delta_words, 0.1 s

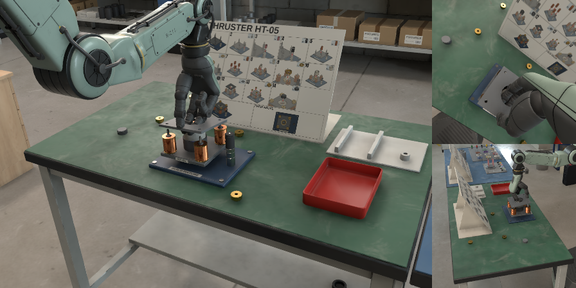R -98 444 933, -32 78 -53, 41 62 67, 14, tips 21 46 145, 31 81 151, 9 77 152, -14 51 67. Base. Camera 565, -2 47 88, 100 5 0

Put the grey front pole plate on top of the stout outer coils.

R up 3 away 1 tipaway 3 ccw 1 tipright 2 open 1t499499500i500499499m500500499r500500500 B500500500
